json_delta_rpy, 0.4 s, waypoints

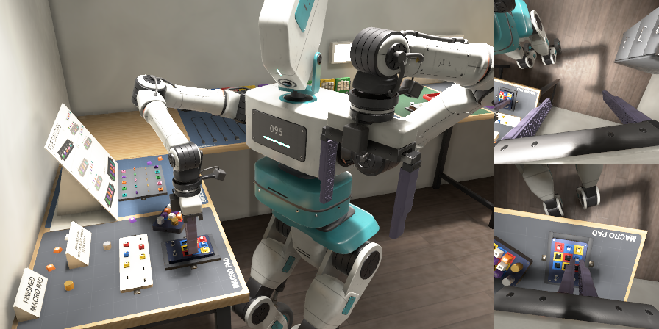R 405 -42 834, 0 0 -100, 41 91 0, 10. L 343 398 1126, 0 0 -100, 0 100 0, 128. Base. Camera 857 723 1492, -58 -69 -43, -76 65 -1

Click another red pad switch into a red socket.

{"right": {"position": {"x": 9.4, "y": -10.7, "z": 19.4}, "grip": 0.08}, "left": {"position": {"x": 0.0, "y": 0.0, "z": -0.1}}}
